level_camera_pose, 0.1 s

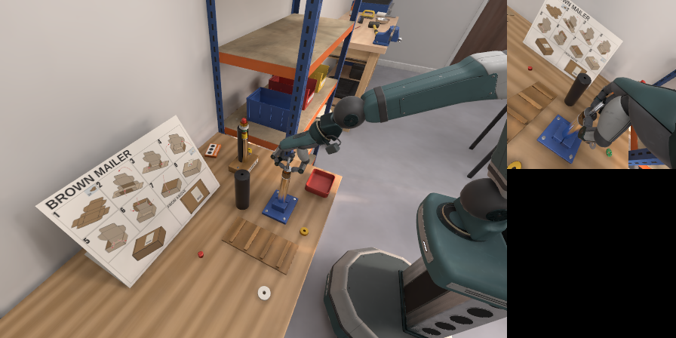R 114 476 489, -8 98 -16, -90 0 44, 11, tips 18 28 106, 18 64 107, 7 44 69. Base. Camera 1440, 2 70 72, 100 -3 0
R528619372492598484410500544011t500500500i500500500m500500500 B500500500

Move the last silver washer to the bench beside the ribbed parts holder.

R528619372492598484410500544008t499501499i500497499m500500497
